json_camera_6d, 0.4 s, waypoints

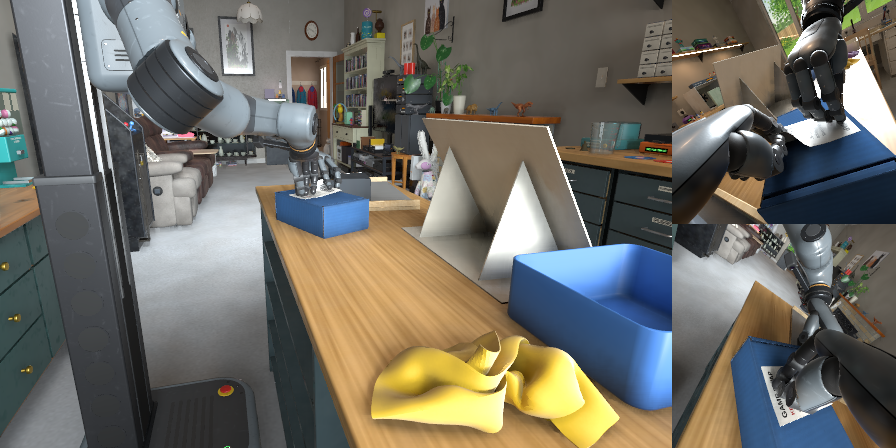R -87 -82 1041, 2 89 45, 3 -45 89, 0, tips 15 46 121, 24 51 125, 6 50 124, -13 52 121. L -47 -93 1133, 12 98 -15, -70 19 68, 14, tips 26 -71 104, 28 -100 125, 6 -104 125, -13 -40 66. Base. Camera 1096, -1 -96 -27
{"right": {"position": [-0.087, -0.082, 1.041], "rotation": [-0.999, 0.001, 0.035, 0.031, -0.447, 0.894], "gripper": 0.000, "thumb": [0.015, 0.046, 0.121], "index": [0.024, 0.051, 0.125], "middle": [0.006, 0.050, 0.124], "ring": [-0.013, 0.052, 0.121]}, "left": {"position": [-0.047, -0.093, 1.133], "rotation": [-0.700, -0.022, -0.714, -0.705, 0.186, 0.685], "gripper": 0.014, "thumb": [0.026, -0.071, 0.104], "index": [0.028, -0.100, 0.125], "middle": [0.006, -0.104, 0.125], "ring": [-0.013, -0.040, 0.066]}, "base": [0.000, 0.000, 0.000]}

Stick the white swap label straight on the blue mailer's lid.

{"right": {"position": [-0.086, -0.077, 1.041], "rotation": [-0.999, -0.003, 0.036, 0.033, -0.441, 0.897], "gripper": 0.000, "thumb": [0.023, 0.078, 0.101], "index": [0.022, 0.028, 0.112], "middle": [0.006, 0.039, 0.117], "ring": [-0.013, 0.052, 0.121]}, "left": {"position": [-0.047, -0.102, 1.131], "rotation": [-0.648, 0.048, -0.760, -0.761, -0.055, 0.646], "gripper": 0.020, "thumb": [0.026, -0.071, 0.104], "index": [0.030, -0.111, 0.122], "middle": [0.006, -0.105, 0.123], "ring": [-0.013, -0.040, 0.066]}, "base": [0.000, 0.000, 0.000]}
